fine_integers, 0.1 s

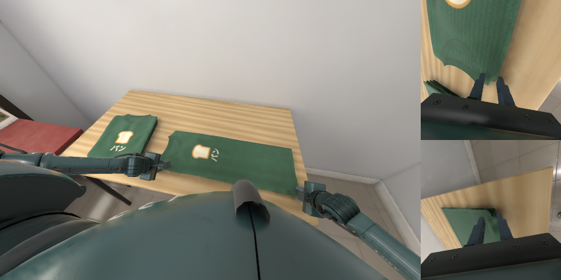R 384 -305 35, 50 1 -86, -86 0 -50, 27. L 385 322 30, 49 4 -87, -87 0 -49, 27. Base. Head 12 50. Camera 105 16 627, 63 13 -77, 21 -98 0
38433,-30503,3534,-19237,19172,-5086,2667,38514,32221,3011,-19264,19105,-4722,2675,0,0,0,2099,8722

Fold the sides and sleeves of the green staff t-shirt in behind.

37506,-30471,4372,-19287,19233,-4997,2667,37603,32237,3792,-19352,19190,-4640,2899,-1,-1,0,2077,8693
